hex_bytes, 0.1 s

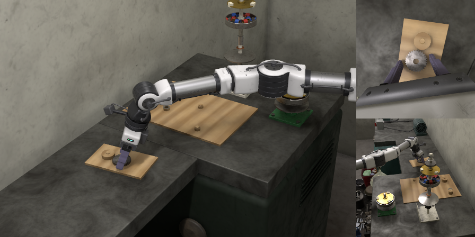R -196 973 1368, -37 93 2, 6 1 100, 69. Base. Camera 1856, -2 52 85, 100 3 0

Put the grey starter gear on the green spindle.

8008008008008008006B6800800800
